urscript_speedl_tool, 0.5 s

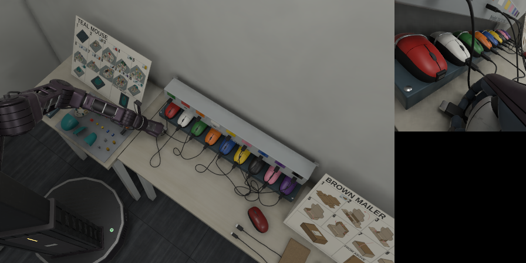R -146 1287 634, 10 95 30, 95 0 -31, 5, tips 16 26 91, 15 50 92, 5 37 54, -8 33 49, -16 30 49. Base. Camera 1293, 2 90 43, 100 -2 0

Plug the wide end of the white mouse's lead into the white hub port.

speedl(in_tool([-0.045, -0.044, -0.143, -0.16, -0.01, 0.46]), a=5)
rq_move(255)
set_thumb([0.000, 0.000, 0.000])
set_index([0.000, 0.000, 0.000])
set_middle([0.000, 0.000, 0.000])
set_ring([0.000, 0.000, 0.000])
set_little([0.000, 0.000, 0.000])
set_base([0.000, 0.000, 0.000])
